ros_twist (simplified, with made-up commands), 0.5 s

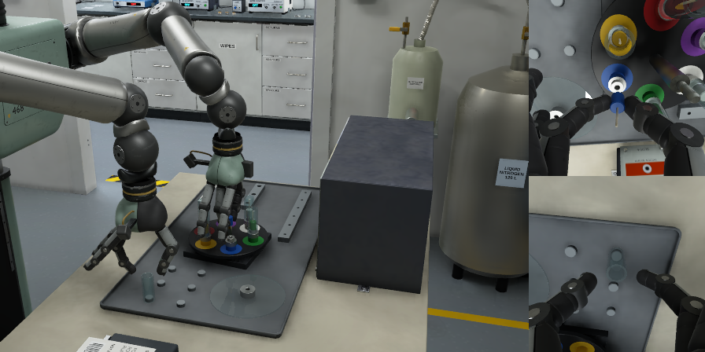R 522 -227 81, 0 0 -100, -97 -23 0, 39, tips 0 -29 145, 23 101 131, 0 28 146, -23 102 130. L 617 -39 110, 0 0 -100, 10 99 0, 9, tips 0 15 144, 23 -78 145, 0 -12 146, -23 -78 145. Base. Camera 1036 -1081 670, -29 88 -38, 95 31 0

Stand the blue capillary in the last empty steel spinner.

right_twist: {linear: {x: 0.000, y: 0.000, z: 0.000}, angular: {x: 0.00, y: 0.00, z: 0.00}}
right_gripper: {position: 0.039}
right_thumb: {thumb_x: 0.000, thumb_y: 0.000, thumb_z: 0.000}
right_index: {index_x: 0.000, index_y: 0.000, index_z: 0.000}
right_middle: {middle_x: 0.000, middle_y: 0.000, middle_z: 0.000}
right_ring: {ring_x: 0.000, ring_y: 0.000, ring_z: 0.000}
left_twist: {linear: {x: 0.000, y: 0.000, z: -0.011}, angular: {x: 0.00, y: 0.00, z: 0.14}}
left_gripper: {position: 0.000}
left_thumb: {thumb_x: 0.000, thumb_y: 0.000, thumb_z: 0.000}
left_index: {index_x: 0.000, index_y: 0.000, index_z: 0.000}
left_middle: {middle_x: 0.000, middle_y: 0.000, middle_z: 0.000}
left_ring: {ring_x: 0.000, ring_y: 0.000, ring_z: 0.000}
cmd_vel: {linear: {x: 0.000, y: 0.000}, angular: {z: 0.000}}
